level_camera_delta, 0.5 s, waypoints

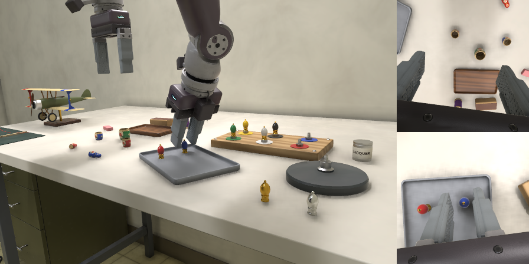R -37 151 635, -27 88 39, 82 0 57, 28. L -197 -1 738, 0 100 0, -71 0 71, 94. Camera 188, -1 21 98, 100 4 0

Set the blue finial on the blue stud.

R500512499501500499500 L500500500
